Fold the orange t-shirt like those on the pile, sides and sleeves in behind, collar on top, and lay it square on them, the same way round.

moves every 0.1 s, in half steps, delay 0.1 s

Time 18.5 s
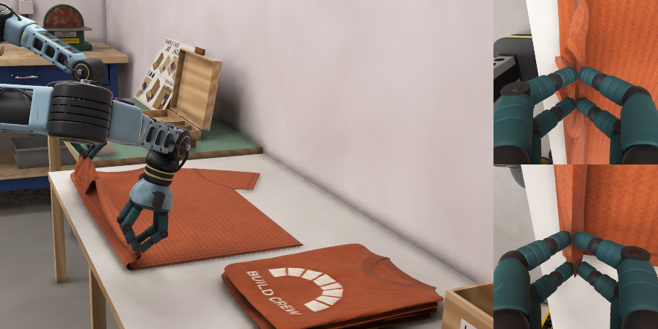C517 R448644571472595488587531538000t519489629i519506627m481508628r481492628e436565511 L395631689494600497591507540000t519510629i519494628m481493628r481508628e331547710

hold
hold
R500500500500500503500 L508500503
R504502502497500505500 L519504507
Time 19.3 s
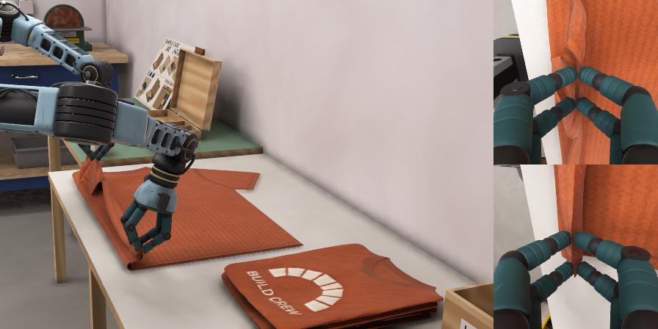C517 R450645571465593485585538537000t519489629i519506627m481508628r481492628e438566515 L401633691493600497591508540000t519510629i519494628m481493628r481508628e337546709

R508508503493500516500 L544524518
R508510503493500516500 L543528516500500500500e561498482
R508508503493500516500 L540532516500500500500
R507510502493500516500 L537534516500500500500
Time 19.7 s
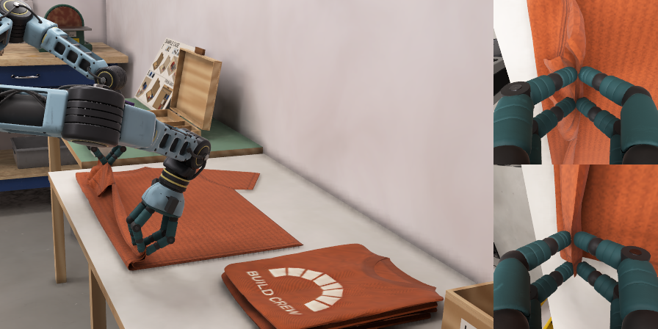C517 R451646572458589482582546535000t519489629i519505627m481508628r481492628e439568519 L408636694492600496591509540000t519510629i519494628m481493628r481508628e344546708

R507510502493500516500 L533536514
R507510502493500516500 L530538514500500500500
R507510502493500514500 L526538512500500500500
R504510502493500514500 L523538509
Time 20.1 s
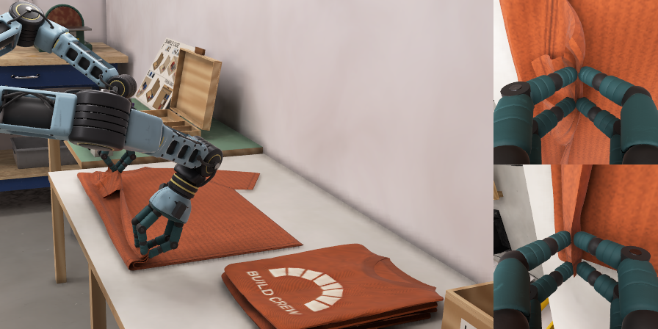C517 R453648572449583478576555533000t519489629i519505627m481507628r481492628e441571526 L414644697491600496591510540000t519510629i519494628m481493628r481508628e353549705

R501510502495500512500 L518534506500500500500
R501508502495500510500 L512530505e534514487
L507520502500500500500e525502486
Le518500490
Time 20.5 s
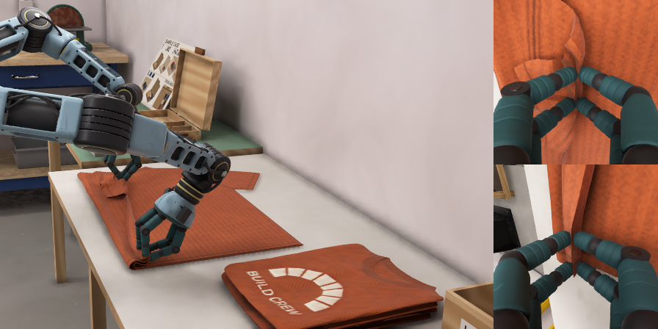C517 R453649573444579476573561531000t519489629i519505627m481507628r481492628e441574531 L417649698490599496591511540000t519510629i519494628m481493628r481508628e358551704

hold
hold
hold
R504500502 L498500501
R508500503 L501502502
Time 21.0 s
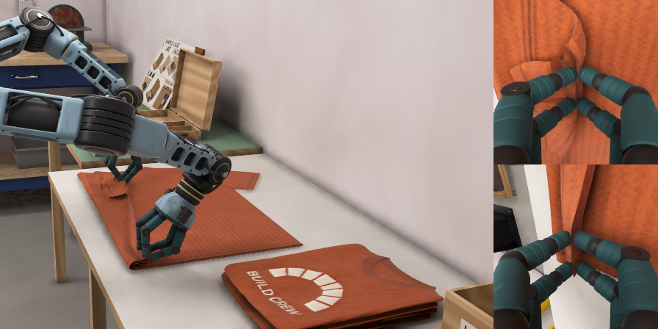C517 R453649573444579476573561531000t519489629i519505627m481507628r481492628e441574531 L417649698491599496591510540000t519510629i519494628m481493628r481508628e359551703

R514500507500500503500 L501502502502500499500
R516500510 L503502500
R516502510 L501502502
R515502508 L500504500500500497500
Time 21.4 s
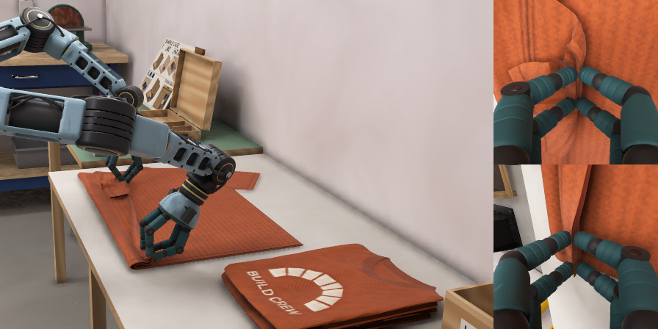C517 R456650574443578476572562531000t519489629i519505627m481507628r481492629e441575535 L418650698491600496591510540000t519510629i519494628m481493628r481508628e359551703

L500502500
hold
hold
hold
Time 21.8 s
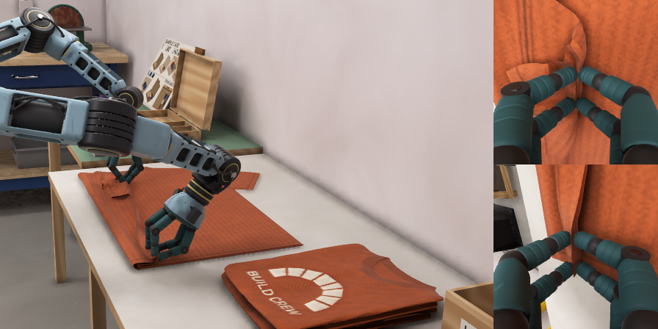C517 R458650575443578476572562531000t519489629i519505627m481507628r481492629e441576537 L418650699492600496591509540000t519510629i519494628m481493628r481508628e359551703

R500498500500500497500 Li500527483r500472482
R500496500502500496500t500518491i500477486m500475484r500527484 L499498498t500483491i500523486m500525485r500475485
R502496499502500496500t500515493i500481490m500479488r500522488 Lt500487494i500518491m500519490r500481490
R502496499503500495500t500514494i500483491m500481490r500520489 L499496498t500489495i500516492m500517491r500483491
R502496499503500495500t500510496i500489495m500487494r500514493 L499496498502500499500t500492497i500510496m500511495r500488495
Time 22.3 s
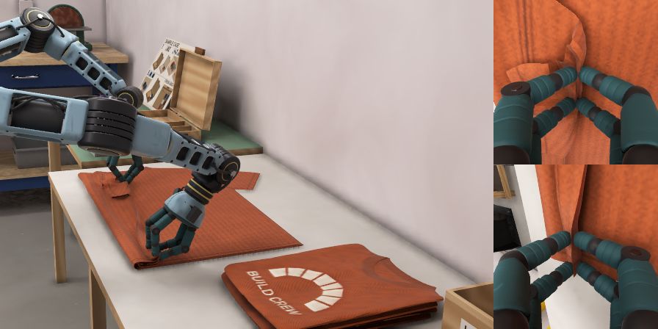C517 R458650575444579476573561531000t519489629i519505627m481508628r481492629e441576536 L418650699492600496591509540000t519510629i519494628m481493628r481508629e359551703

R500494500502500493500t500501500i500502501m500500499r500501500 L499494498t500501500i500498501m500499500r500501500
R500494500502500493500t500494501i500511503m500509502r500492502 Lt500507502i500489503m500491502r500509502
R500494500502500493500t500491501i500515503m500513502r500488502 L500494500t500510502i500486503m500487502r500512502
R500494500503500495500t500490501i500515503m500513502r500486502 Lt500510501i500486502m500487502r500512502
